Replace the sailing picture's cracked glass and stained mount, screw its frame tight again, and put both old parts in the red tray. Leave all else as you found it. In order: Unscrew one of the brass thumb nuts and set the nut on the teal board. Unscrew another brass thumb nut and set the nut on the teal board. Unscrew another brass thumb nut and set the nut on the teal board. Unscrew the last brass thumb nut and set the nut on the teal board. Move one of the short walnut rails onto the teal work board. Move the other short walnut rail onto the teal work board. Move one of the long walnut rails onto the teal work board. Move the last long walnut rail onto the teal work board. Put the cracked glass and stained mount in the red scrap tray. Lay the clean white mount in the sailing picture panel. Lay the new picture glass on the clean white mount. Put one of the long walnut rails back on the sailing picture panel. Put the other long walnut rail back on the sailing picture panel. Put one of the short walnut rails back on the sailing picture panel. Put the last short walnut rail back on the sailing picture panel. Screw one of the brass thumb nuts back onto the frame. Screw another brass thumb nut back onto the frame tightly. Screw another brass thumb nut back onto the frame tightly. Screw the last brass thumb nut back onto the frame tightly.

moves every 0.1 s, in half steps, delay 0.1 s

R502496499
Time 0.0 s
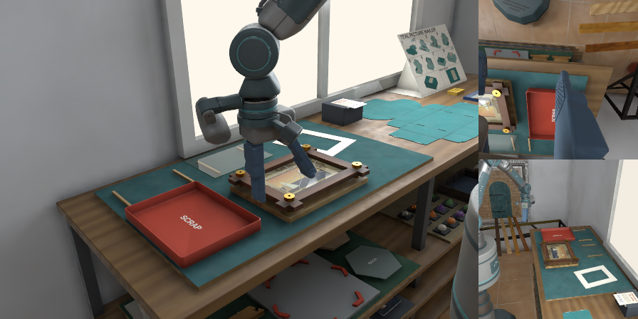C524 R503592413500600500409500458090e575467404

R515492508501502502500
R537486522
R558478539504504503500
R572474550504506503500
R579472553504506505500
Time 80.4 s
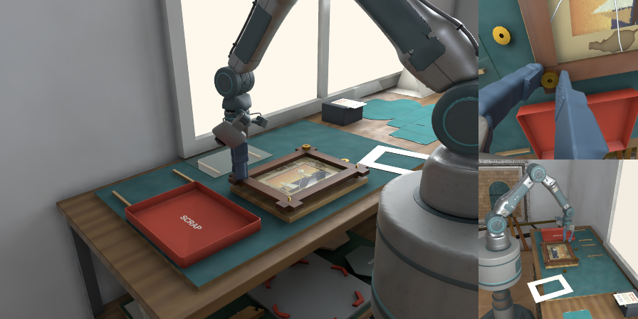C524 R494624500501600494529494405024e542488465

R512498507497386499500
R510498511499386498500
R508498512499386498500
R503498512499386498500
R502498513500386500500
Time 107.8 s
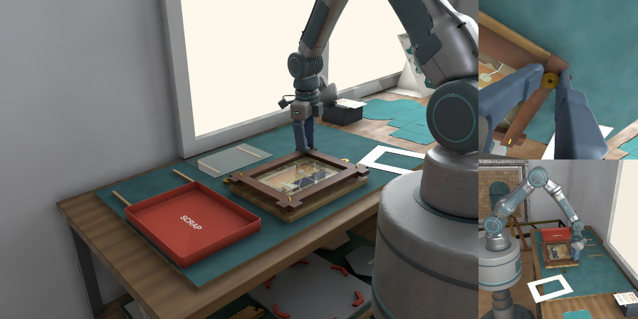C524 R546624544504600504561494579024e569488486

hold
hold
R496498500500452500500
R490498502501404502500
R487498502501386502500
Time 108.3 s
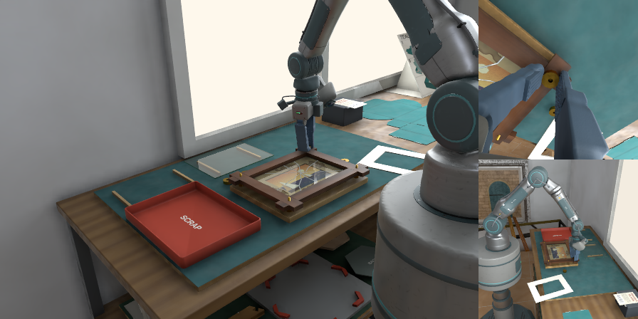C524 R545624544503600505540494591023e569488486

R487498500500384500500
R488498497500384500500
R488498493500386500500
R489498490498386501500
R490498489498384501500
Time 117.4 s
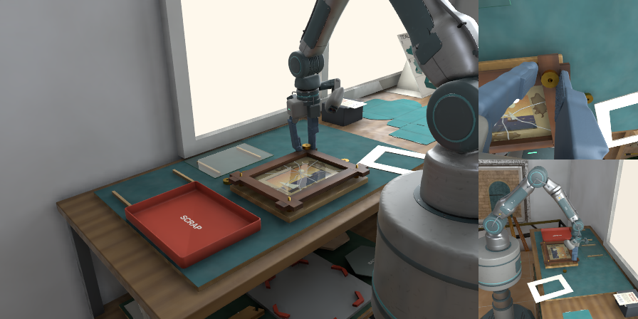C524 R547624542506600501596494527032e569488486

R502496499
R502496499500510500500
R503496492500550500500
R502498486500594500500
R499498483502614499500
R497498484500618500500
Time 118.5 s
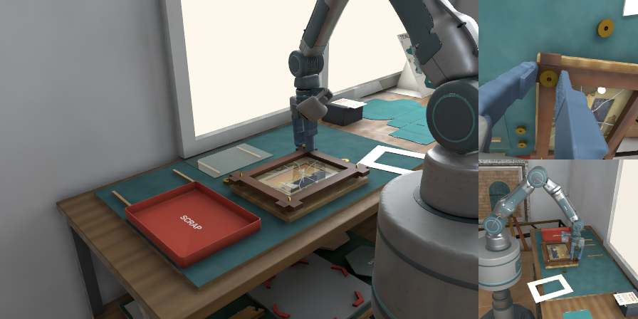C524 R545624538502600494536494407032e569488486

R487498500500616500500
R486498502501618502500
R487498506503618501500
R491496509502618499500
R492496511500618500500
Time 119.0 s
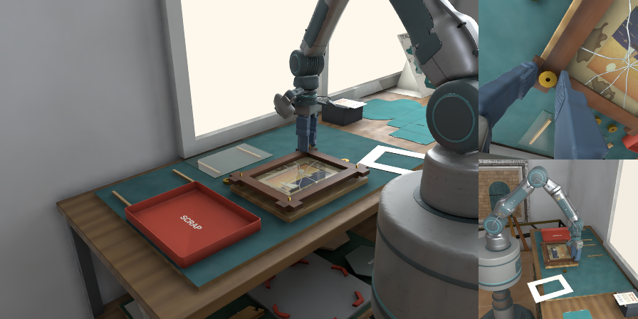C524 R541624539495600496425494434032e569488486

R495498513501618502500
R500498513502616499500
R503498512502616499500
R504496514502618499500
R510498511500618500500
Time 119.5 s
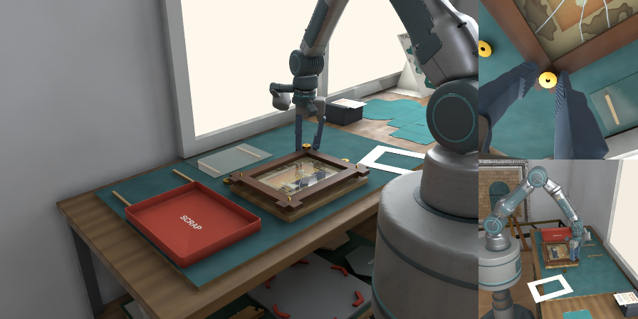C524 R540624542494600502404494527032e569488485

R511498508502618499500
R514498507502618499500
R513496505502618499500
R516498501502618499500
R516498497502618499500
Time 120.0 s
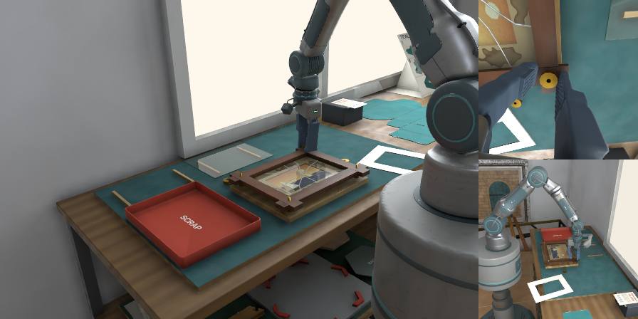C524 R543624545499600506482494598032e569488485

R514498493500618500500
R514496491500610500496
R507498492500568500500
R501498493500524500485
hold
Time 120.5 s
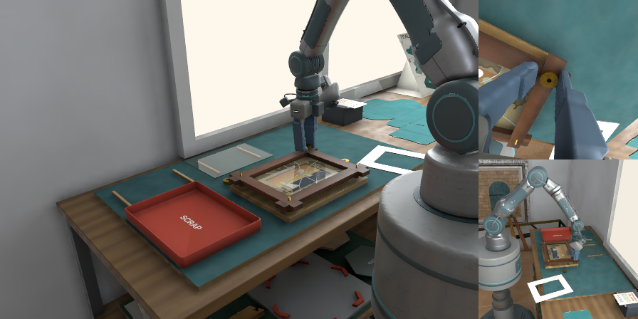C524 R546624544504600504569494572032e569488485

R499498498
hold
R499498498500500500493
hold
hold
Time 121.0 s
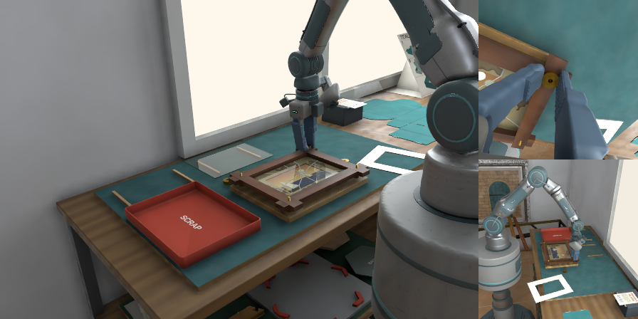C524 R546624544504600504571494571023e569488485

R496498500500450500500
R490498502500402500500
R487498502500384500500
R487498500500382500500
R486498498500382500500
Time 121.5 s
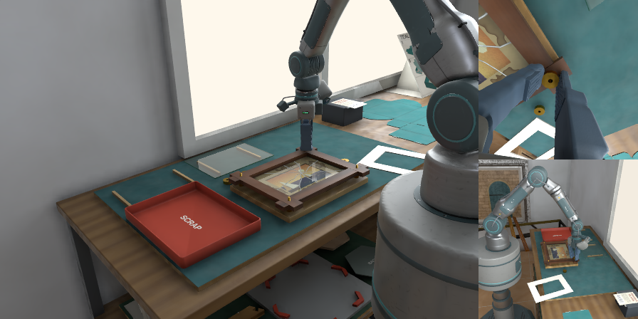C524 R544624545501600506509494599023e569487485

R487498495498382501500
R488498493498382501500
R489498490500382500500
R490498487500382500500
R493498486498384501500
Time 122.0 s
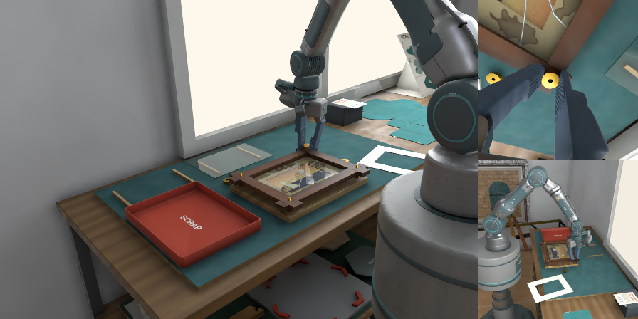C524 R541624543495600504415494552023e569487485

R495498485498384501500
R498498486498382501500
R501498484498382501500
R502498486498382501500
R505498487498382501500
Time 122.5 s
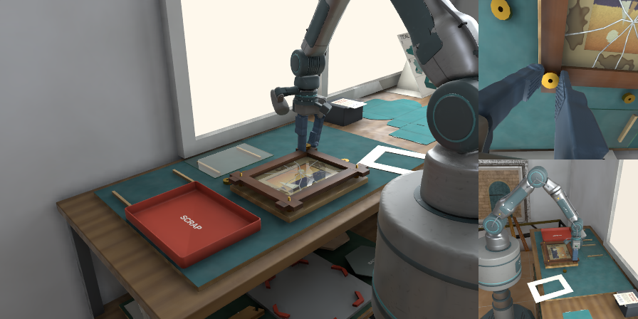C524 R542624540496600497421495439023e570488486

R508498489498382501500
R509498491498382501500
R510498493498382501500
R512498497497382499500
R511498499497382499500
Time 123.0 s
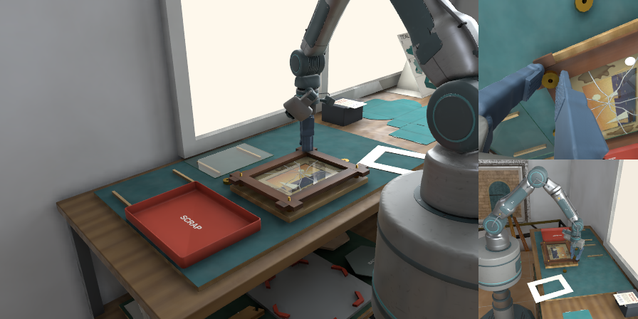C524 R544624539500600495508495400023e569488486

R510498502497382499500
R509498505497382499504
R507498506499382498500
R503498507499382498500
R502498508499382498500
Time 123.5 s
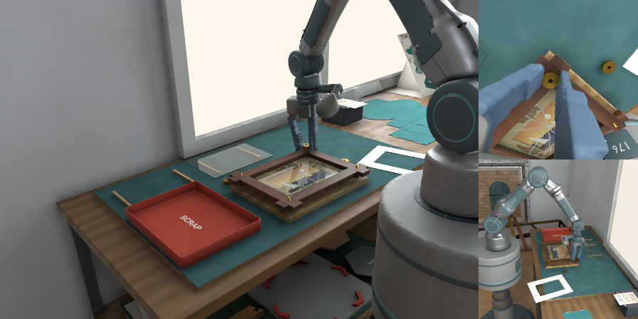C524 R547624541505600498593494463023e569488486

R500498509500390500510
R500498504500430500509
hold
R500496500
R502496499500508500500
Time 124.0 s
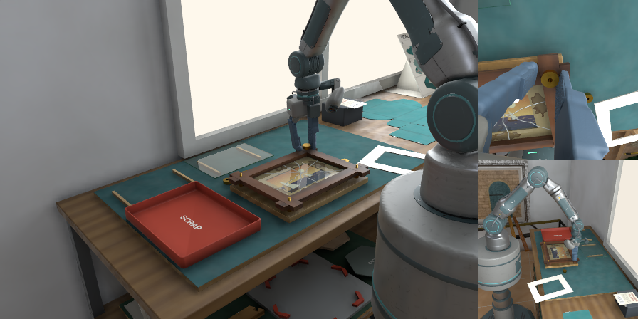C524 R547624542506600501596494526032e569488486

R502496495500546500500
R502498486500586500500
R501498484502604499500
R497498484502608499500
R493496486500608500500
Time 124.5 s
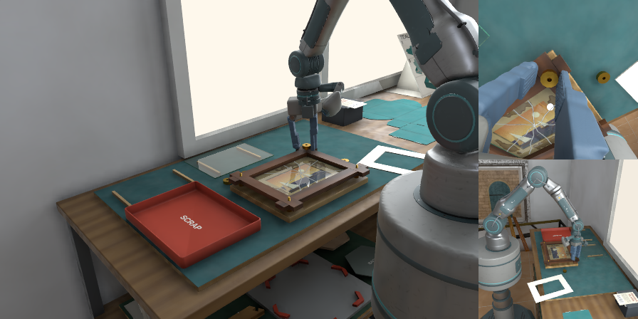C524 R547623540505600498589494455032e569487485

R492498488500608500500
R491498491500608500500
R488498493500608500500
R487498495500608500500
R488498497501608502500
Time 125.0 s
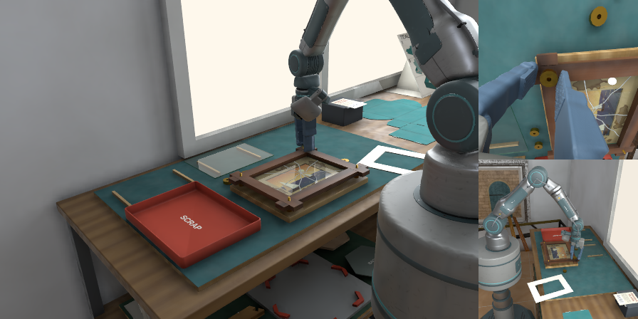C524 R544623538501600494518494402032e569488486

R487498500501608502500
R488496503500608500500
R489498505500608500500
R491498509502608499500
R494498510502608499500
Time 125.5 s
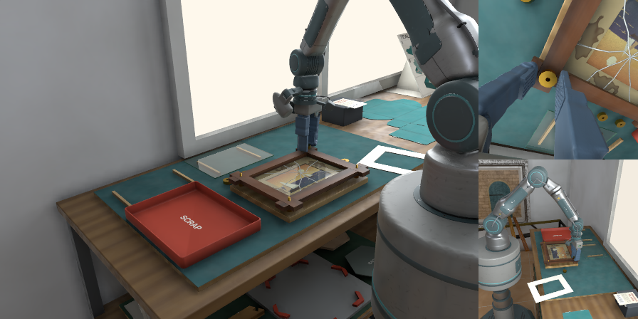C524 R541624539495600496426494433032e569488486

R496496511503608501500
R499498512503608501500
R501498511500600500496
R501498506500562500500
R503498501500522500485
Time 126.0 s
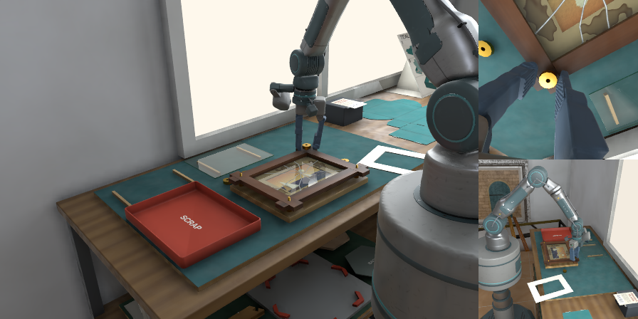C524 R540624542494600501403494522032e569487485

hold
R503498496
R503498496502500499500
hold
R503498496500500500490
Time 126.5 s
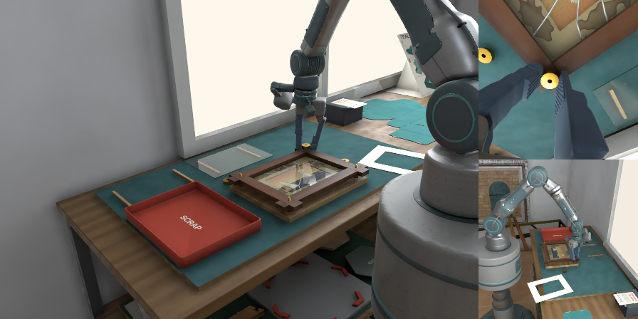C524 R540624542494600502404494526024e570487485

hold
hold
R501498493500454500500
R503498488500410500500
R504498485500392500500
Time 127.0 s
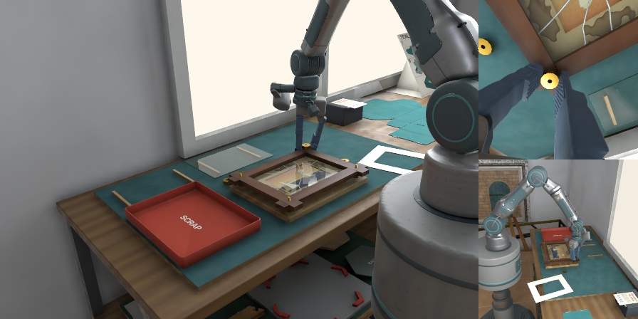C524 R540624542494600501400494503024e570487485

R507498486499390498500
R507498488499390498500
R510498489497392499500
R511498490498392501500
R512498492500392500500
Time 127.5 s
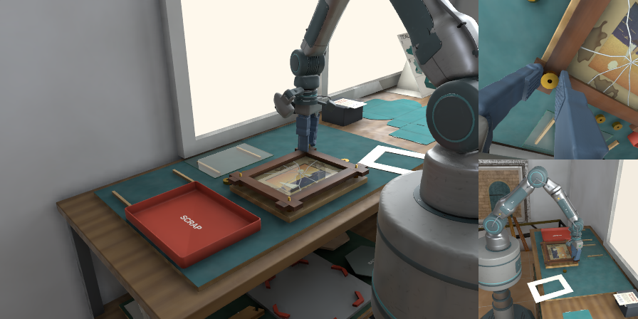C524 R542624539496600495445494417024e570488486

R513498494500392500500
R512498497497394499500
R513498498499392498500
R512498501500392500500
R510498502498392501500
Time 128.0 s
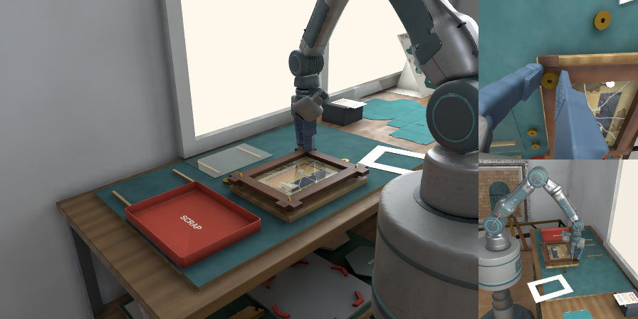C524 R545624539502600495542494409024e569488486

R509498505497392499500
R507498506499392498500
R505498506500392500500
R503498507500392500500
R501496506500400500500
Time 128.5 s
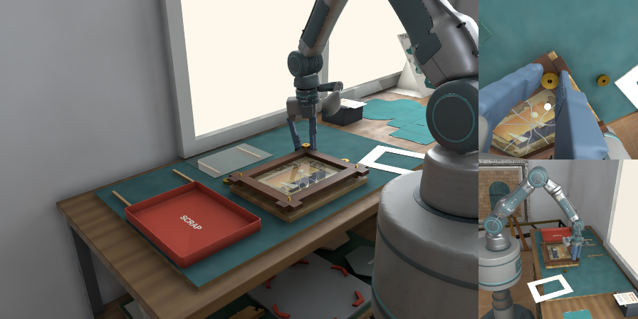C524 R547624541506600499599494488024e569488486

R501492502500436500500
R501486497
R502484495
R501484497
R500490500
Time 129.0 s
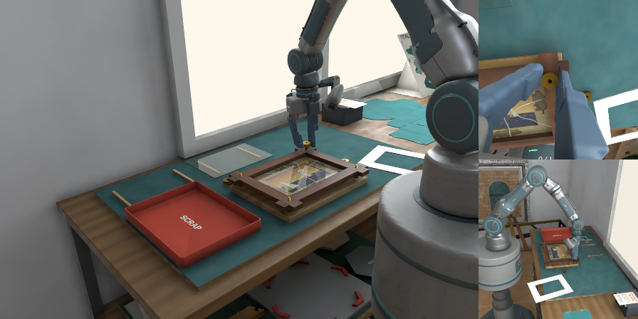C524 R547621542506600501596494526024e569487484

hold
hold
hold
R496482500500508500500
R493470503500522500500
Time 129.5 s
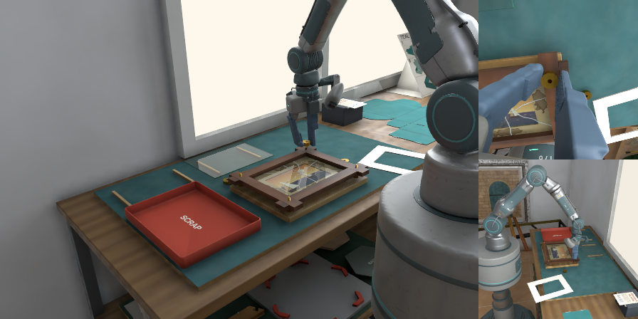C524 R547621542506600501597494525024e569486484

R489474505500556500500
R488486508500590500500
R483494510500604500500
R483496510500606500500
R480498509500606500500
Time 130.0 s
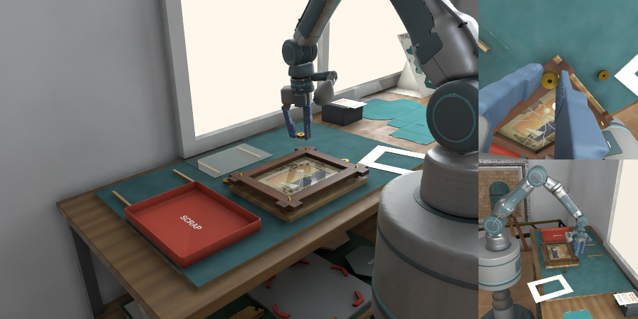C524 R543616545505600496585493448024e568488485

R481496511503606501500
R481498511503606501500
R481498511501608502500
R479498512501608502500
R481498511500606500500
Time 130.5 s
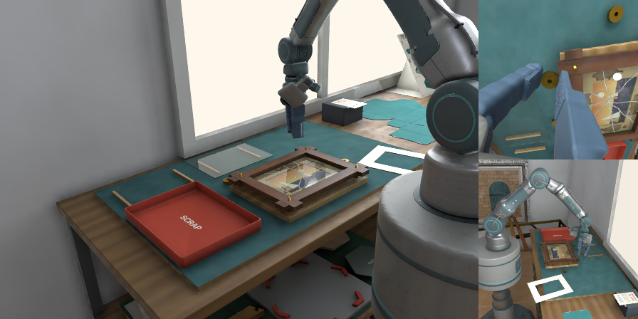C524 R538616548500600494512494401024e568490487

R483500510500606500500
R485502510500604500500
R485506510503590501500
R486516509503570501500
R491542504500540500500
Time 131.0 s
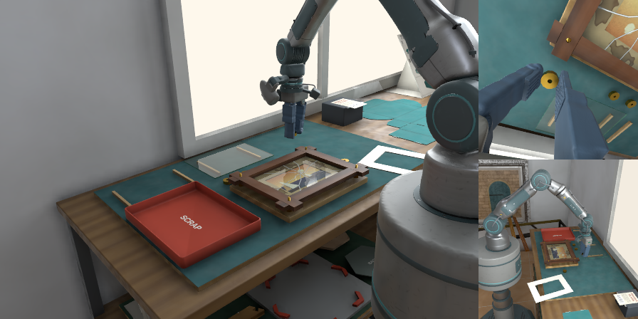C524 R533618552495600496429494430024e567492489

R496566502
R500570500
R501558497503500501500
R501538497
R501522497
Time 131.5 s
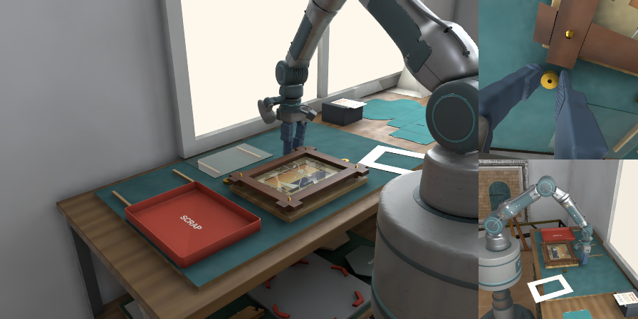C524 R532634552495600496421494439024e563501495

R501508497
R501502497
hold
hold
R501502497500500500510
hold
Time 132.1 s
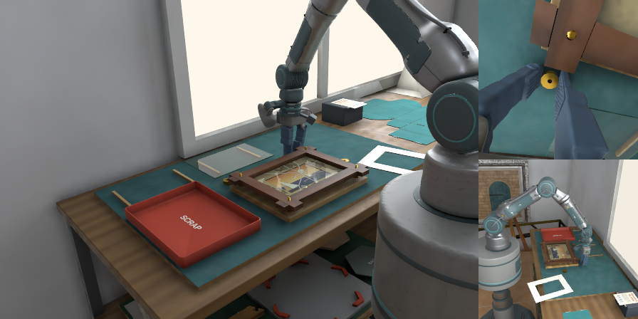C524 R532636553495600497421494439025e563502497

hold
hold
R498500496500500500504
R497500495
R497484495
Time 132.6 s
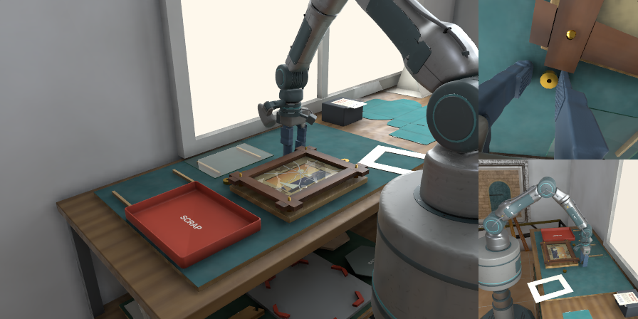C524 R532636552495600497421494439038e563502497

R498458496
R501432497
R501416497
R492422479500500500505
R480444448
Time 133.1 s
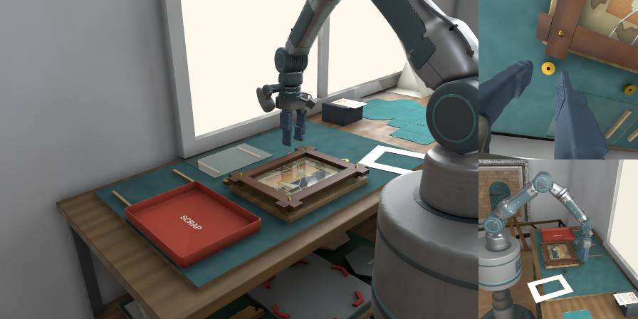C524 R531621552495600497421494439038e565495491

R469470415
R461486399498500501500
R458494394
R457498392
R457498392498500501500
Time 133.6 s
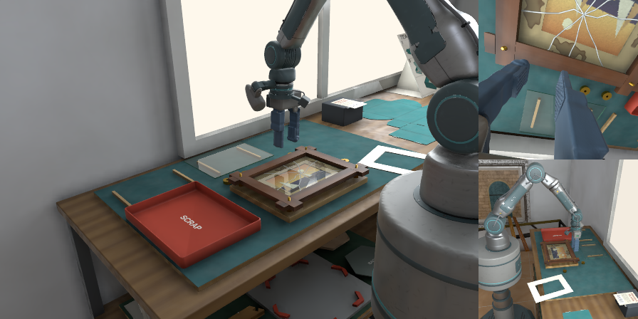C524 R522616528494600497421494439043e562484477

R459498391
R460498393
R460498393497500504500
R458496394
R459496395
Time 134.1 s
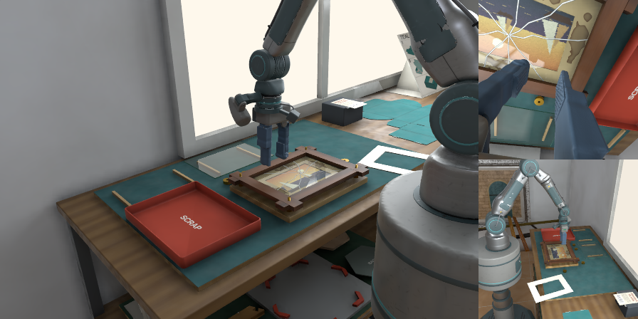C524 R509616495493600496421492439043e556477460

R468504413
R481516441
R490518469
R497510488
hold
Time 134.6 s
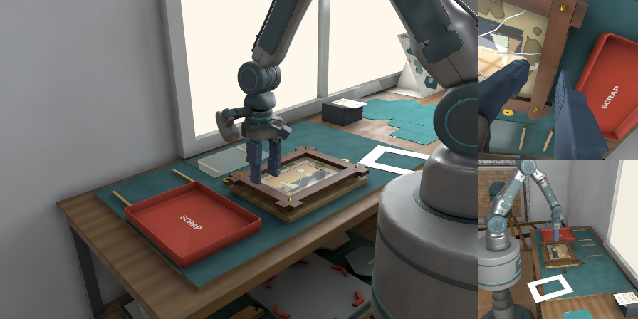C524 R504619482493600496421492439043e552477454

hold
hold
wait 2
R504496500
hold
hold
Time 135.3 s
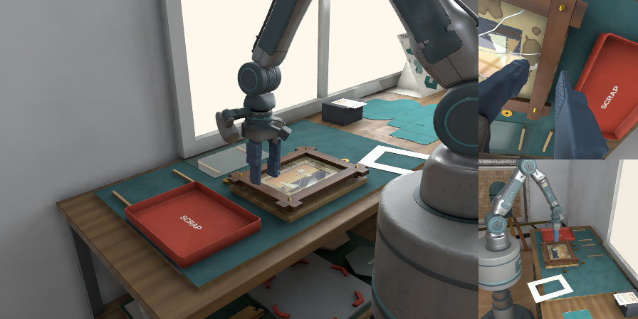C524 R504619482493600495421492439043e552477454

hold
R501518502500500500496
R502536504
R502538504
R505528502
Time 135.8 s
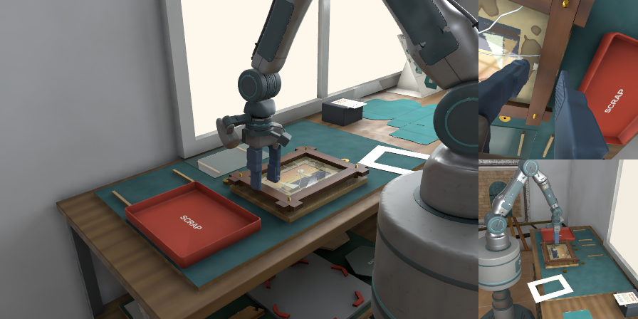C524 R504624482493600495421492439039e549479456

R506516499501498502497
R504504500
R502498499500500500500
R502498499
R502498499500500500497
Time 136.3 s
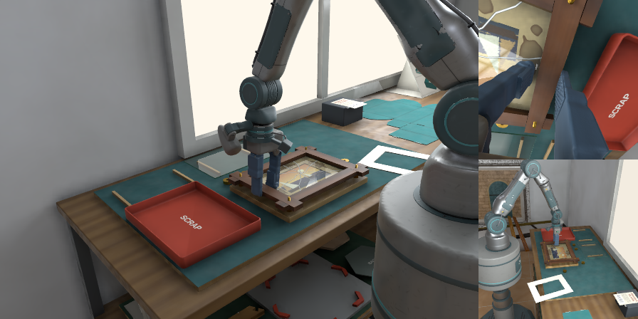C524 R504627483493600495421491439036e547481458

R504498500
R504498500500500500490
hold
hold
hold
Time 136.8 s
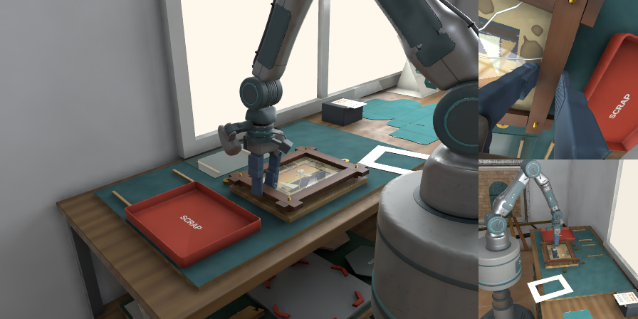C524 R504628483493600495421491439029e547482459

R502496499500500500493
R502496499500500500504
hold
hold
hold
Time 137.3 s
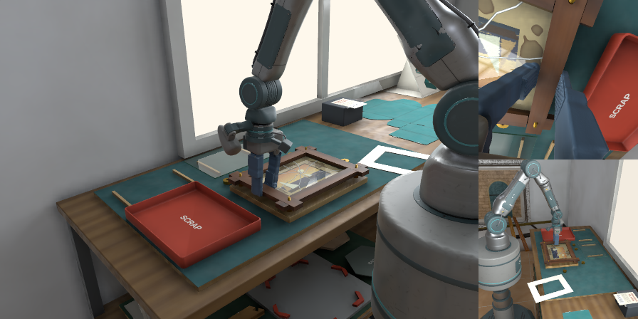C524 R504627483493600495421492439029e547482459

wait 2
R504490498
R504482498
R502474499
R502470499
R502464499
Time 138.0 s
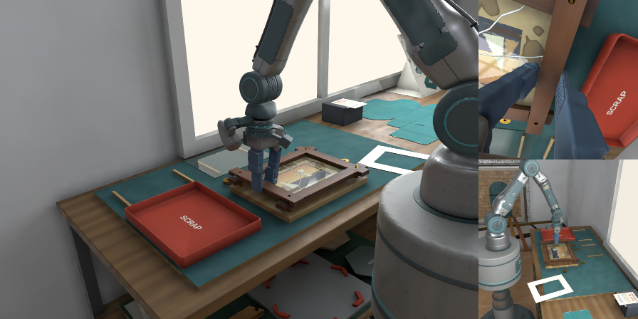C524 R504624483493600495421492439029e549480457

R502460499
R503472501
hold
hold
hold
